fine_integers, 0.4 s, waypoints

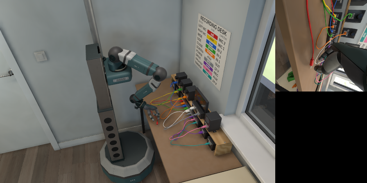R 275 -195 41, 12 -78 -62, 99 15 0, 12, tips 15 28 125, 16 66 126, 6 44 74. Base. Camera -13 -1339 1219, 12 79 -60, 97 -21 -9
27492,-19465,4119,15267,17864,-7455,1249,1515,2751,12458,1572,6646,12590,620,4354,7394,0,0,0

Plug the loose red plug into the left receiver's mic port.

28401,-20571,1223,16960,18270,-6874,1270,1528,2714,12466,1566,6620,12588,611,4362,7414,2,0,5
